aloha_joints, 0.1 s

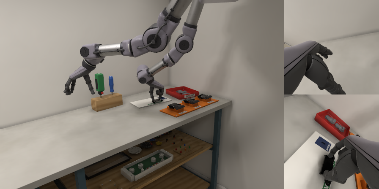R joints 11 7 45 -18 -85 144, 309 -429 833, 0 -1 -100, -77 -63 1, 22, tips 15 21 124, 23 73 125, 5 44 69, -11 40 61, -27 38 56. L joints 29 -15 55 160 49 -169, 623 5 996, 0 0 -100, -100 0 0, 96, tips 15 12 123, 26 -105 124, 5 -106 125, -16 -106 122, -40 -102 103. Torso joints 788. Base. Camera 114 1005 1298, 19 -94 -29, -98 -19 -3
[0.506, -0.262, 0.962, 2.792, 0.848, -2.943, 1.00, 0.015, 0.012, 0.123, 0.026, -0.105, 0.124, 0.005, -0.106, 0.125, -0.016, -0.106, 0.122, -0.040, -0.102, 0.103, 0.185, 0.119, 0.794, -0.310, -1.488, 2.510, 0.23, 0.015, 0.021, 0.124, 0.023, 0.073, 0.125, 0.005, 0.044, 0.069, -0.011, 0.040, 0.061, -0.027, 0.038, 0.056, 0.788, 0.000, 0.000, 0.000]

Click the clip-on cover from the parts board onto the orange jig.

[0.506, -0.262, 0.962, 2.792, 0.848, -2.942, 1.00, 0.015, 0.012, 0.123, 0.026, -0.105, 0.124, 0.005, -0.106, 0.125, -0.016, -0.106, 0.122, -0.040, -0.102, 0.103, 0.161, 0.122, 0.861, -0.306, -1.529, 2.498, 0.08, 0.016, 0.031, 0.122, 0.022, 0.063, 0.123, 0.005, 0.044, 0.067, -0.011, 0.040, 0.058, -0.027, 0.038, 0.055, 0.788, 0.000, 0.000, 0.000]
